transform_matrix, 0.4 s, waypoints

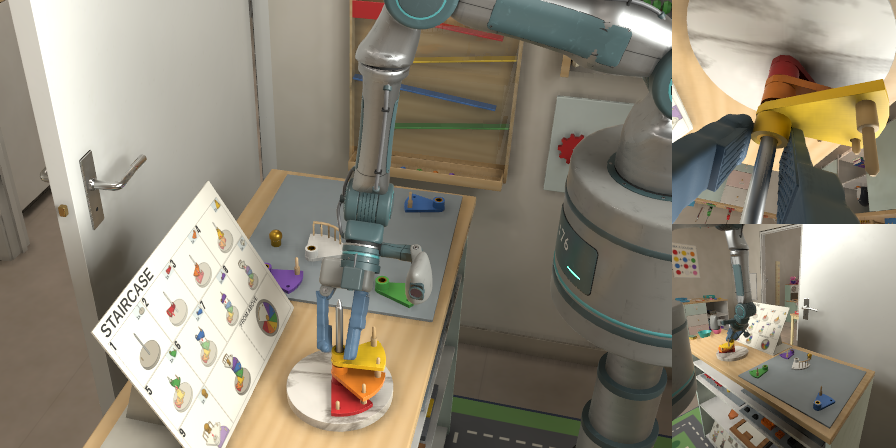R 542 35 99, 26 61 -75, -91 42 3, 25. Base. Camera 711 1055 1044, -12 -82 -56, -99 15 -1
matrix: -0.336 -0.906 0.257 0.542 -0.673 0.422 0.607 0.035 -0.658 0.031 -0.752 0.099; gripper: 0.025
base: 0.000 0.000 0.000

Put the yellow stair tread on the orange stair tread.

matrix: -0.340 -0.906 0.252 0.542 -0.673 0.422 0.608 0.035 -0.657 0.037 -0.753 0.094; gripper: 0.046
